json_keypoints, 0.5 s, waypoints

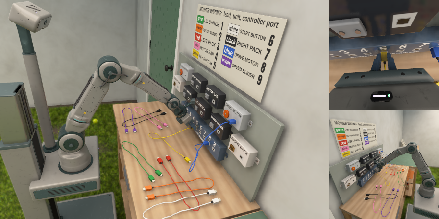R 698 7 906, 66 0 -75, 0 -100 0, 17. Base. Camera 197 -908 1562, 29 83 -48, 95 -29 7
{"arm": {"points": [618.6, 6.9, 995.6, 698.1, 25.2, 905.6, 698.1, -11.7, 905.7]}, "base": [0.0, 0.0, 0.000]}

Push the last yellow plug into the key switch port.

{"arm": {"points": [617.0, 6.3, 995.6, 697.2, 33.9, 906.3, 697.2, -22.0, 906.5]}, "base": [-0.3, 0.0, 0.000]}
